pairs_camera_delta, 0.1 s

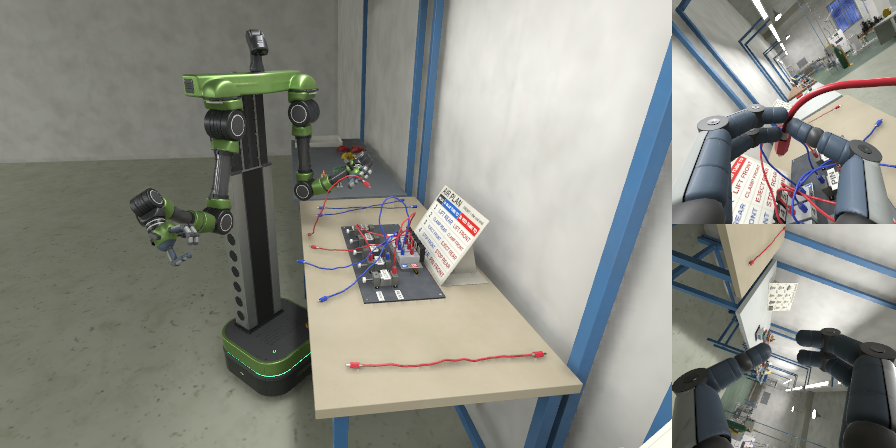R -422 77 1123, 87 34 -36, 32 -94 -11, 24, tips 0 -21 130, 12 20 130, -12 20 131. L 105 -187 1563, 12 25 -96, -72 69 9, 1, tips 0 11 129, 12 -5 131, -12 -9 130. Base. Camera 804, 0 -91 -40

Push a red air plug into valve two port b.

R: position x=+0 y=+0 z=+0 rotation rx=-0.1 ry=+0.0 rz=+0.0 grip=+1 thumb thumb_x=+0 thumb_y=+0 thumb_z=-1 index index_x=+0 index_y=+0 index_z=+0 middle middle_x=+0 middle_y=+0 middle_z=+0 | L: position x=+43 y=+34 z=+29 rotation rx=-0.8 ry=-10.9 rz=+4.8 grip=-1 thumb thumb_x=+0 thumb_y=-5 thumb_z=-3 index index_x=+0 index_y=+4 index_z=-3 middle middle_x=+0 middle_y=+3 middle_z=-2 | base forward=+0 left=+0 turn_left=+0.0
